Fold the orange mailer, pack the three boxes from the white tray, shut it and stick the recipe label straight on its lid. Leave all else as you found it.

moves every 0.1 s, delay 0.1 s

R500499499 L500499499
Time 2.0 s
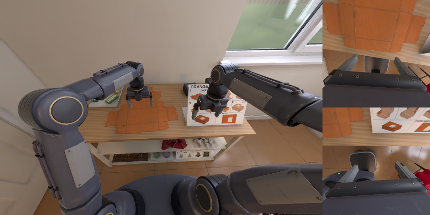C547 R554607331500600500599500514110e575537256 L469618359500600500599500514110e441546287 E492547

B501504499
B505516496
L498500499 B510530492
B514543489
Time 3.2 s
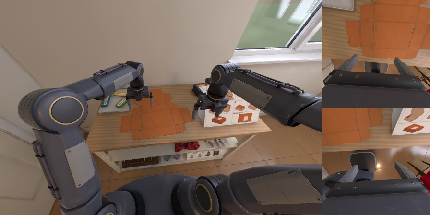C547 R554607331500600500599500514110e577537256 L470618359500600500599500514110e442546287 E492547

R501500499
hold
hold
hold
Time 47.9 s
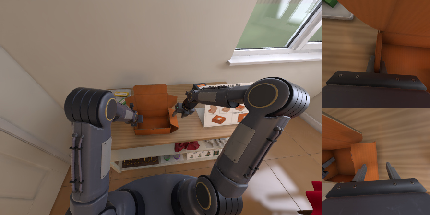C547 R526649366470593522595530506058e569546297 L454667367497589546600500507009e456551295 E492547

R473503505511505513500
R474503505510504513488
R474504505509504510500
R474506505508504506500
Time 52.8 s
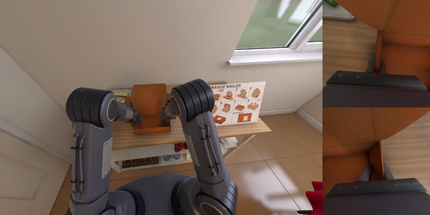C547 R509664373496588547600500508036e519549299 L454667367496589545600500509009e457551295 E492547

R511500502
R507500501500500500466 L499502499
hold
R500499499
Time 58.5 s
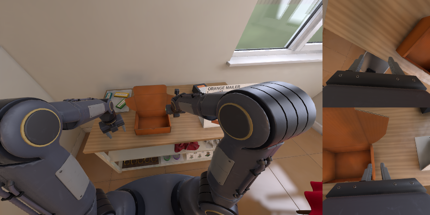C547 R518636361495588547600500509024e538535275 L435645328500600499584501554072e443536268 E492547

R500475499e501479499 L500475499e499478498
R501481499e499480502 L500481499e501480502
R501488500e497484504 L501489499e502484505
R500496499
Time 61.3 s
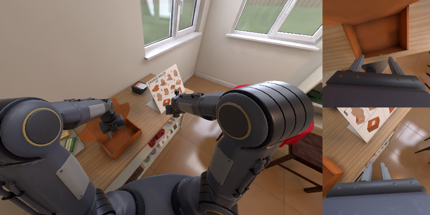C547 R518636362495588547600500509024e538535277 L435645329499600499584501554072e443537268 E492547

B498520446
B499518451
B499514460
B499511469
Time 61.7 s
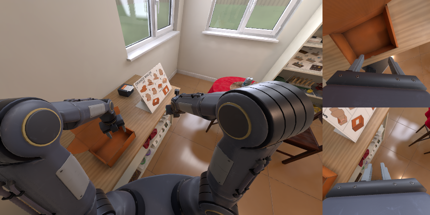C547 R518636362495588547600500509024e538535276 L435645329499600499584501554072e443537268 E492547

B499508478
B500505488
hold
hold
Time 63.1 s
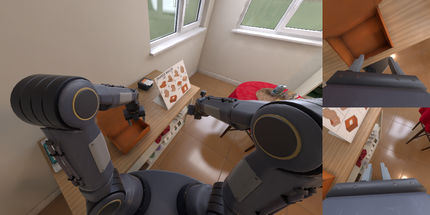C549 R560635349511588546597500477024e551534261 L470644344499600500597501524072e459536285 E511549

E640514
E623512
E595510
E560506
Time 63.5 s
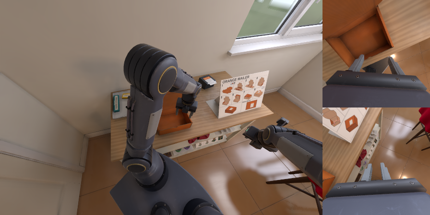C553 R618634294535588532567500426024e561533226 L542643341499600500594501465072e498534299 E545552

hold
hold
hold
hold
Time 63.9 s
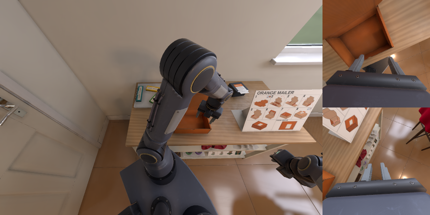C554 R629634269541588524551500414024e559532214 L564643330499600500585501447072e513534298 E557553

hold
hold
L479515505
L457530510
L444531513
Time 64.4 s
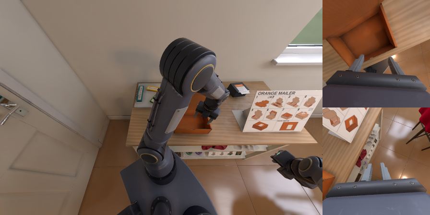C554 R629634268541588524550500414024e559532214 L558647331499600500584501446072e512534299 E557553

L442522513
L441513512
L439508513
L438504515
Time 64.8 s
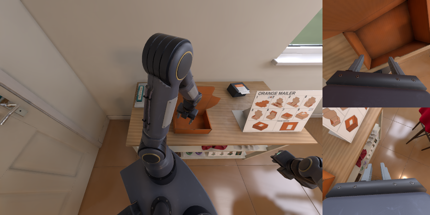C554 R629634268541588524550500414024e559532214 L533656337500600500584500446072e503534305 E557553

L438501518
L439498521
L442497524
L444497530
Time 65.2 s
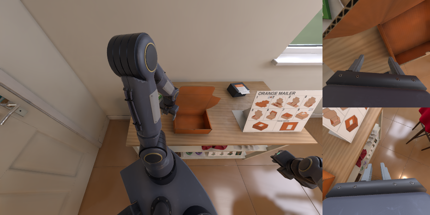C554 R629634268541588524550500414024e560532214 L508656345500600500584500446072e483534308 E557553

L447497536
L454498542
L462501547
L473506552
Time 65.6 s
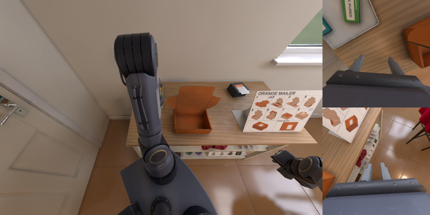C554 R629634268541588524550500414024e560532214 L486656362500600500584500447072e485535312 E557553

L484511557500501500500
L495515560
L504519558
L513521555
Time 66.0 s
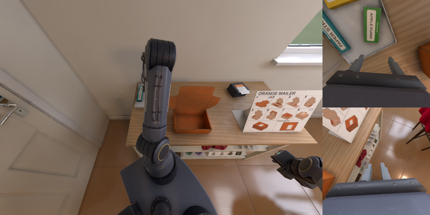C554 R629634268541588524550500414024e560532214 L481662387500600499584500446072e498546332 E557553

L518521550e519538535
L514514532e514525521
L506505512e506510508
L501498501e501501500
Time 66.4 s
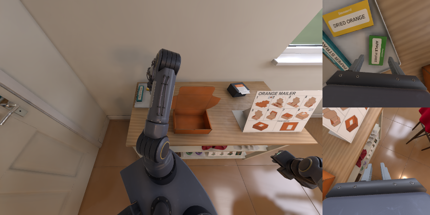C554 R629634268541588524550500414024e559532213 L486670404500600499584500446072e505561346 E557553

hold
hold
hold
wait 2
L501498499
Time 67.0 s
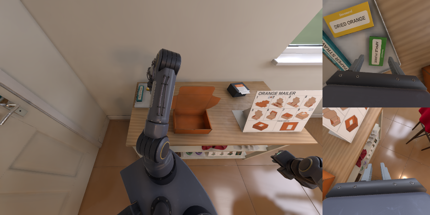C554 R629633268541588524550500414024e559532214 L487669404500600500584500446072e505561346 E557553

L501498498
hold
hold
hold
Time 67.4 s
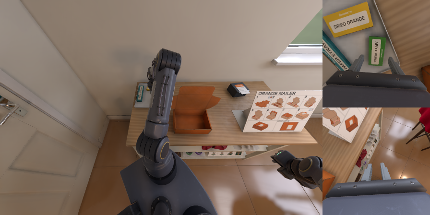C554 R629633268541588524550500414024e559532214 L487669404500600500584500446072e505561346 E557553

L501511500
L502523501500499500500
L502526501
L500521500501499500500
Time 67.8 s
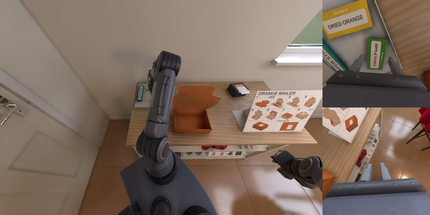C554 R629633268541588524550500414024e559532214 L488676404500600499584500446072e506564349 E557553

L500512499
hold
hold
L500498498500500500477
hold
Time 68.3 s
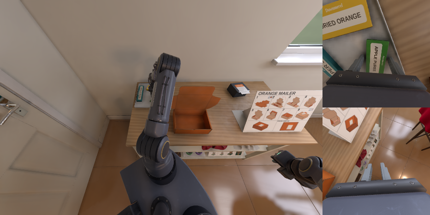C554 R629633268541588524550500414024e559532214 L488680405500600500585500447072e506567351 E557553

hold
hold
hold
hold
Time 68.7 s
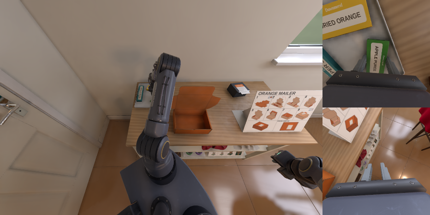C554 R629633268541588524550500414024e559532214 L488680404500600500585500447055e506567351 E557553

hold
L499499499500500500490
hold
hold
L500499499
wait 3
L500482498
L501466492
L501467473500499500500
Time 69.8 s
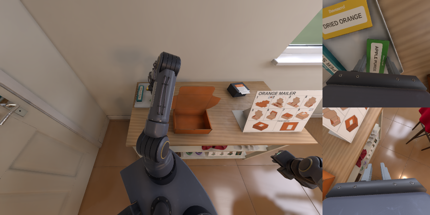C554 R629633268541588524550500414024e559532213 L488675404500600500585500447055e506565350 E557553

L500479453500498500500
L494486442500497500500e492466467
L488489440500495500500e488469467
L488489439500494500500e484471465
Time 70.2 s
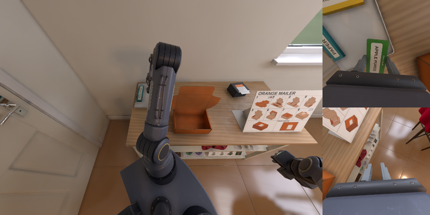C554 R629634268541588524550500414024e559532214 L486667385500600501587501450055e504551337 E557553

L493488439499493500500
L504486440499493500500
L517486445499492500500e467477454
L530487453500492500500e457484460
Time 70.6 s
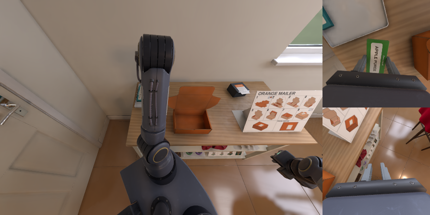C554 R629634268541588524550500414024e560532214 L486662359500600500591500459055e496539320 E557553

L537489465500493500500e459493474
L546490473500493500500
L554490478500492500500
L558491483500492500500
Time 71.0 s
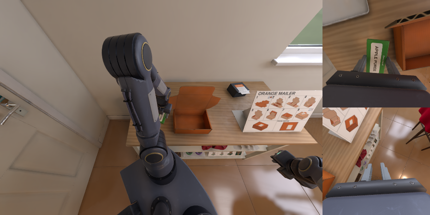C554 R629634268541588524550500414024e560532214 L504658345500600501595501469055e481534308 E557553

L560493488499492499500
L561496494499491499500
L562497497500491499500
L562499500500491499500
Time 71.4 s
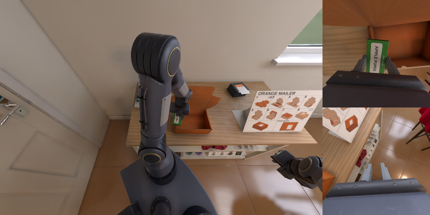C554 R629634268541588524550500414024e559532214 L529656341499600500598501481055e497533307 E557553

L562500503500491499500
L562502507500491499500
L560503508500491499500e548518497
L542502506500493499500e534514498
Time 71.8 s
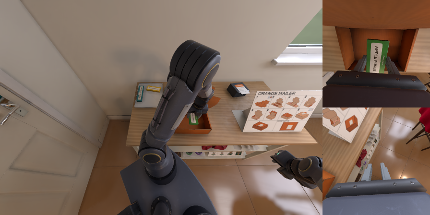C554 R629634268541588524550500414024e559532214 L555656343499600500600501494055e518537305 E557553

L520501503e516507499
hold
L500499501
hold
